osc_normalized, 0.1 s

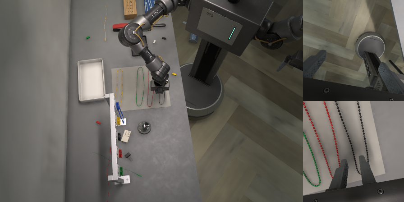R 465 -143 55, 0 0 -100, -53 85 0, 24. L 300 387 549, 0 0 -100, 0 -100 0, 110. Base. Camera 987 115 1412, -30 -18 -93, -52 85 0

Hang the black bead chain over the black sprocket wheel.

[0.000, 0.005, -0.053, 0.000, 0.000, 0.000, 0.56, 0.000, 0.000, 0.000, 0.000, 0.000, 0.000, -1.00, 0.000, 0.000, 0.000]
